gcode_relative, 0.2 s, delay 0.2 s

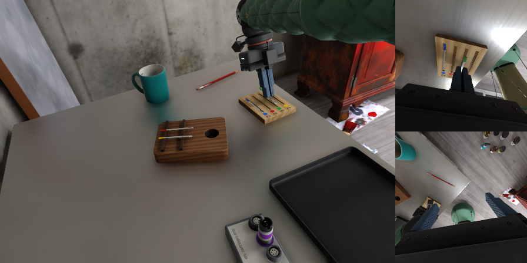R 896 -166 1145, 0 0 -100, 0 -100 0, 110. L 758 76 901, -22 28 -93, -77 -63 -1, 3. Camera 744 758 1314, 25 -74 -62, -97 -24 -11

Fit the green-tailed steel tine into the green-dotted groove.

T1 G91 G1 X0.2 Y0.2 Z-0.1
T2 G91 G1 X0.1 Y-0.4 Z-3.3 A0.0 B0.0 C0.0 S0.0
